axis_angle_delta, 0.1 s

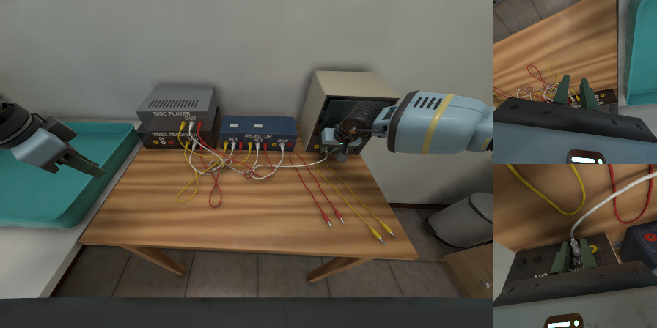R 658 -308 45, 41 -3 -91, 8 100 1, 21. L 431 336 204, 20 -15 -97, 57 82 0, 21. Base. Head 0 49. Camera 201 0 483, 66 0 -75, 0 -100 0

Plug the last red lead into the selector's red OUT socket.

right position: -0.1 0.0 0.3; rotation: 0.08 0.07 -0.99 0.2; gripper: 2.2
left position: 0.0 0.0 0.0
